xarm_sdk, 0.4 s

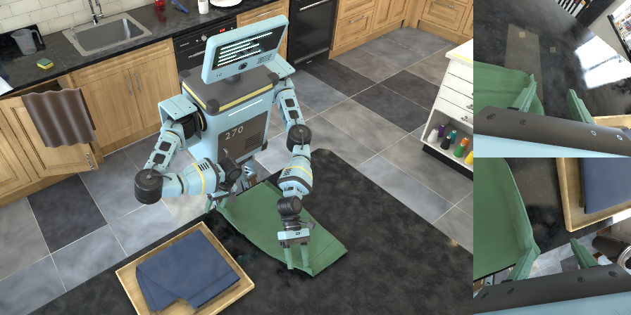R 264 -280 998, -11 -34 -93, 1 -94 34, 70. L 656 -187 989, 71 -39 -59, -19 -91 38, 60. Base. Camera 1156 -758 2229, -60 40 -69, 59 81 -4
right.set_servo_cartesian([263.9, -280.4, 998.1, 159.7, 5.9, -1.6])
right.set_gripper_position(539)
left.set_servo_cartesian([655.9, -187.3, 989.4, 147.3, -45.6, 13.1])
left.set_gripper_position(462)
base.move(0.0, 0.0, 0.0)

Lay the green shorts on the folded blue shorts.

right.set_servo_cartesian([277.7, -279.3, 1029.0, 162.2, 3.3, -8.3])
left.set_servo_cartesian([633.8, -164.2, 1019.9, 147.2, -36.4, 17.4])
left.set_gripper_position(540)
